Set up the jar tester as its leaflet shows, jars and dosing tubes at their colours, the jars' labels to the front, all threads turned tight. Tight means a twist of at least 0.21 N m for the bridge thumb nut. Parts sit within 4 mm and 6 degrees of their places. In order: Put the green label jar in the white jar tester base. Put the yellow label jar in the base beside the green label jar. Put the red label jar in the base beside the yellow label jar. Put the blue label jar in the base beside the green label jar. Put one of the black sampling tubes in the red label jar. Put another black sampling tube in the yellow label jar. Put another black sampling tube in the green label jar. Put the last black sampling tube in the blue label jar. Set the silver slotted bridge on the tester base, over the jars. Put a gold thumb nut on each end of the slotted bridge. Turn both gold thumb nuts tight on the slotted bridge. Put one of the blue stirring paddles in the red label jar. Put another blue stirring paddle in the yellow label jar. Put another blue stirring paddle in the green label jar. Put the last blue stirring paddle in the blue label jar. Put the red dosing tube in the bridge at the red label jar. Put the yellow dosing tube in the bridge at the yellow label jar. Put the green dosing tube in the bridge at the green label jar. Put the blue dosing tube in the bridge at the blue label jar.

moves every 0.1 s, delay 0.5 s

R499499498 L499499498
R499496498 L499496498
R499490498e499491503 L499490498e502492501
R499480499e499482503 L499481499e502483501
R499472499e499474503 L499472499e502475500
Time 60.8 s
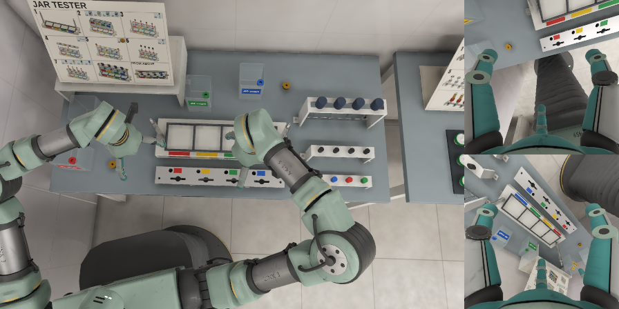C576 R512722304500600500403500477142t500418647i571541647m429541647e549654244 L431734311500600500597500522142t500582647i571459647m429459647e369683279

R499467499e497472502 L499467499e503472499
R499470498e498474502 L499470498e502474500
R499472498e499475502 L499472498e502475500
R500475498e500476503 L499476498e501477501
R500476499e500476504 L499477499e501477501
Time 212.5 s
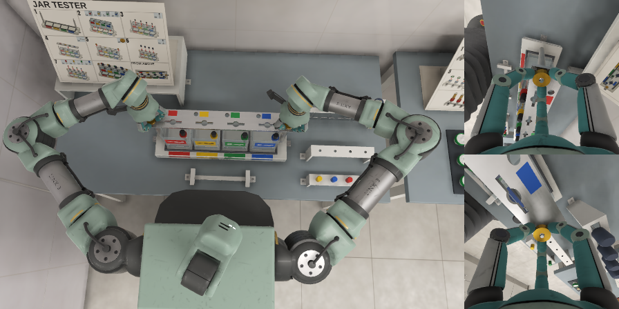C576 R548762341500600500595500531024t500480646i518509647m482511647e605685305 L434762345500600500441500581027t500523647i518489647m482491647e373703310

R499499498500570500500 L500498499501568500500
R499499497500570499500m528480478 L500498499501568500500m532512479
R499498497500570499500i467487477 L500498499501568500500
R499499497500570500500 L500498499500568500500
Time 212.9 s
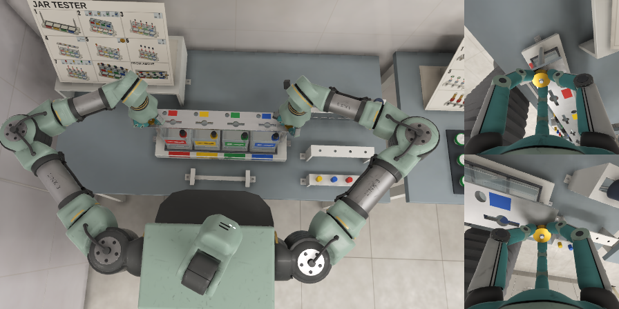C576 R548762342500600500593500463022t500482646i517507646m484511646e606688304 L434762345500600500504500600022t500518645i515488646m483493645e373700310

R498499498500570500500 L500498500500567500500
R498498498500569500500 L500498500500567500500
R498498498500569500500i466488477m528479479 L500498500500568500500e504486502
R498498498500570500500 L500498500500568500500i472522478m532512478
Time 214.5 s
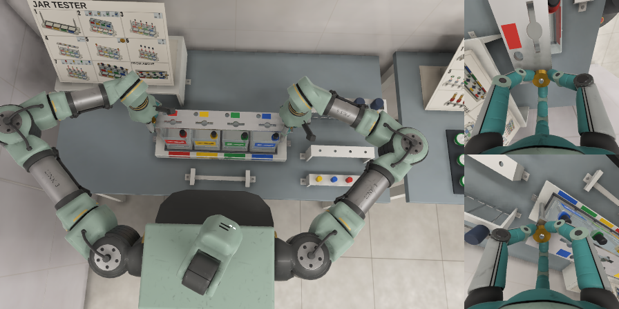C576 R548762341500600500400500506021t500482646i518504645m485513645e608703304 L434762345500600500535500406021t500518645i515488646m483493645e375685310

R498498500501515500500t501524487i462498478m523472478 L501498499500515500500
hold
Rt501524486i462500477m522470477
hold
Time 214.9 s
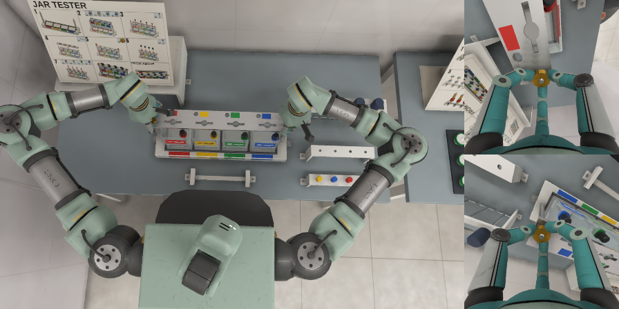C576 R548762341500600500401500517021t500482646i517504645m485513645e608704304 L434762345500600500524500403022t500518645i516488646m483492645e375685310

Rt501524486i462501477
Rt501524486i462502477m522469477 L501498499500501499500
Rt501524487 L501498499500508499500
Rt501524487i461502478m522468477 L501498499500515500500i473523479m534508478
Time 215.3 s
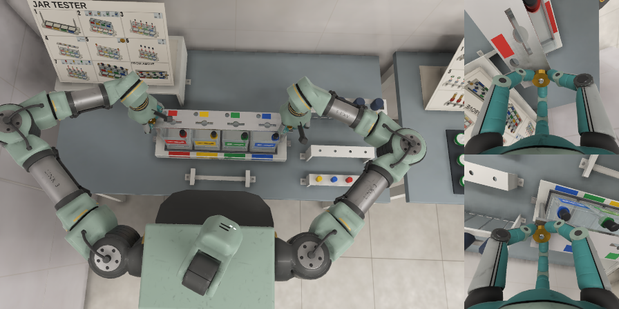C576 R548762341500600500405500532021t500482646i517504645m485513645e608705304 L434762345499600500508500400022t500518645i516488646m483492645e376684310

Rt501524487i461503478 L501498499500520500500
Rt502524487 L502498499500521500500
Rt502524486m522468476 L502498499500515500500i473524478m535507478
Rt502524486
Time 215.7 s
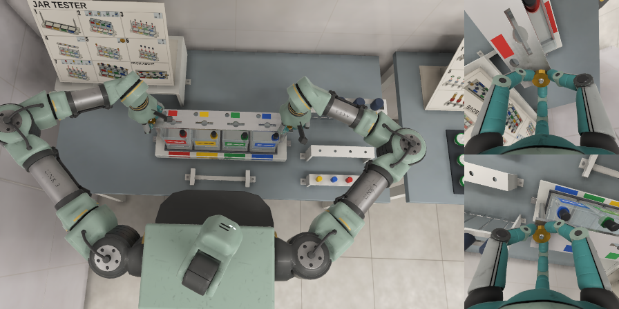C576 R548762341500600500405500532021t500482646i517504645m485513645e608705304 L434762345500600500507500400022t500518645i516488646m483492645e375684310

Rt502524486m522468476
Rt502524486m522467476
Rt502524486
Rt502524486i462503478m522467476 L501498499500502500500
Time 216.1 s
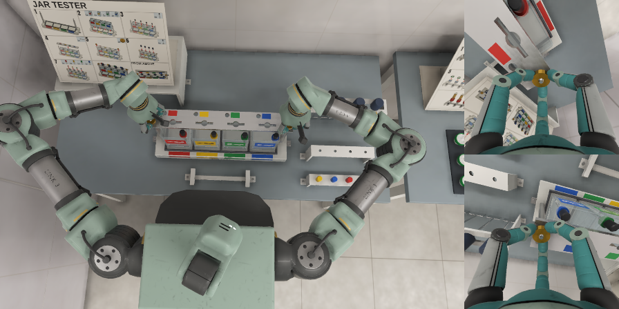C576 R548762341500600500405500532021t500482646i517505645m484512646e608705304 L434762345500600500487500401022t500518645i515488646m483492645e376683310

Rt502525486 L501498499500508500500
Rt502525486 L501498499500516500500
Rt502525486 L502498499500521499500i473525477m535506478
Rt502525486m522466475 L501498499500522499500
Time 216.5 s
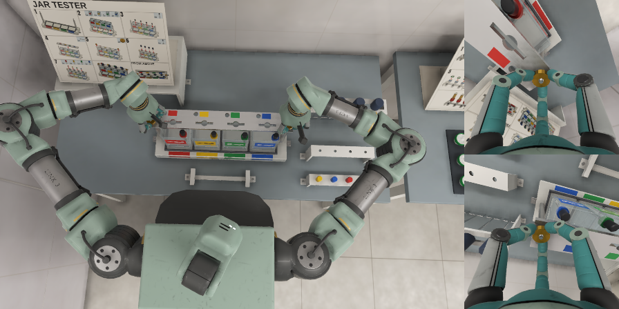C576 R548762341500600500405500532021t500482646i516505645m484512646e608705304 L434762345500600500481500402022t500518645i515488646m483492645e376683310

Rt502525486 L501498499500515500500
Rt502524486 Li478526479m531513478
Rt502524486
Rt502524486 Lm530515479
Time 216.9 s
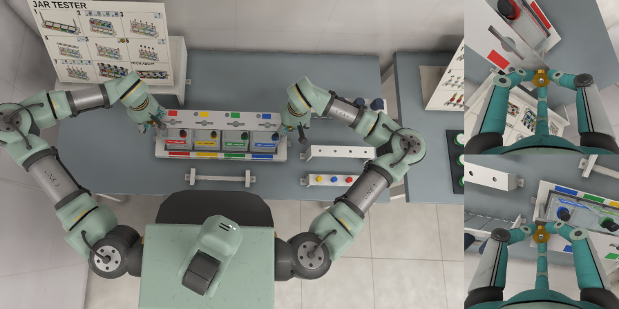C576 R548762341500600500405500532021t500482646i516505645m483512646e608705304 L434762345500600500469500405022t500518645i515487646m483492645e376683310

Rt502525486
Rt502525486m522467475 Li479527479m529516479
Rt502525486
Rt502524486 Lm528517479
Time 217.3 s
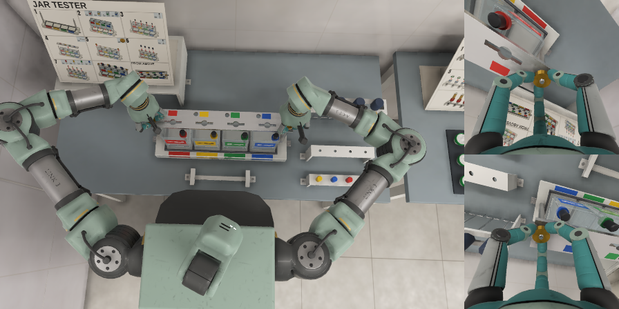C576 R548762341500600500405500532021t500482646i516505645m483511646e608705304 L434762345500600500455500411021t500519645i512487645m487486645e376682311

Rt502524486 L499497499
Rt502524486m523468475
Rt502524486
Rt502524486 Lm528518479
Rt502524486
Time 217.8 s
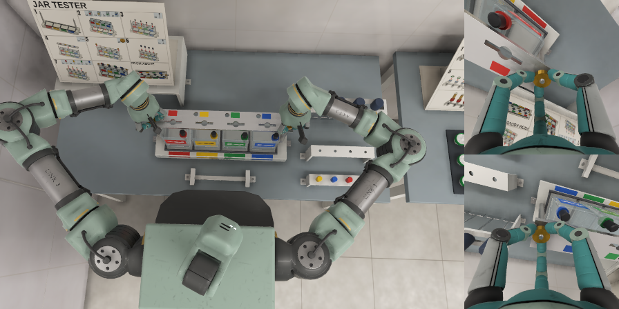C576 R548762341500600500405500532021t500482646i516506645m482510646e608705304 L434762345500600500455500411021t500519645i513488645m487487645e376682311

Rt502524486
Rt501513494i479498490m517485489 L499497498t500487494i487513491m515510491
Rt500499500i499500500m501500500 Lt500499500i499500500m501500500
Rt500498500i501501500m499500500 Lt500501500i501499500m499499500
R499497500t500498500i501503500m497500500 Lt500502500i503499500m498498500
R499489500t500497500i501504500m496500500 L497490499t500503499i504500499m498498499
R500475500t500493500i506507500m492503500 L495478499500498500500t500508500i510497500m492497500
R500459501500489500500t500488500i510510500m491505501 L489474499500486500500t500509500i513497500m490498500e493486491
R502447502500469500500t500491500i509508500m494504500 L482481498500467500500t500506501i510498501m491499501e489494489
R507453508500451500500i505505500 L475492498500451500500t500503501i505500501e485501487
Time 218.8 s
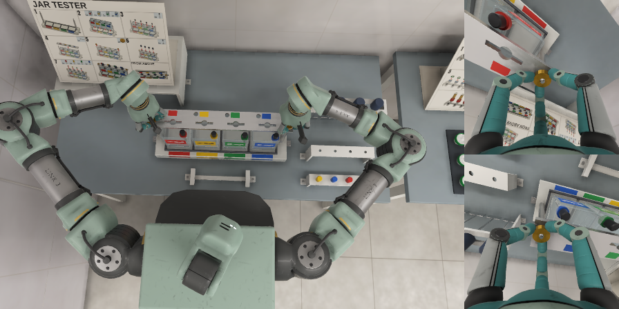C576 R548762341500600500406500533026t500479646i519505646m482512646e607705304 L434762345500600500454500411026t500522646i514486646m484486646e376682310

R517474515500443500500m499501500 L471499498500444500500m497500501
R528499523500442500500 L470500497500444500500
R538519529500441500500 L473500496500446500500i500501500
R543530532500441500500 L476498493500449500500
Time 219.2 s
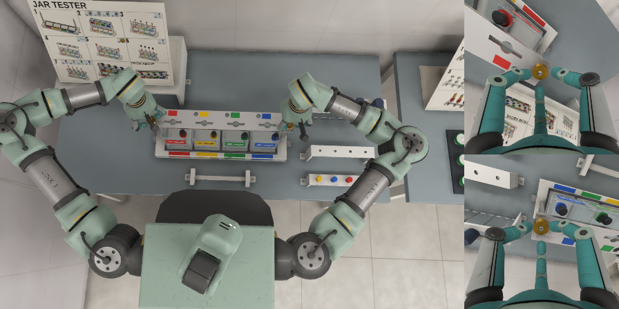C576 R548755342500600500405500530039t500472646i524511646m475514646e607701304 L433756345500600500459500409039t500528646i522484646m479484646e375679308

R545535532500441500500 L479497490500451500500
R544535531501442500500 L479495487500451500500
R540532528501447500500 L480494483500449500500
R534528525501454500500 L480492479500446500500
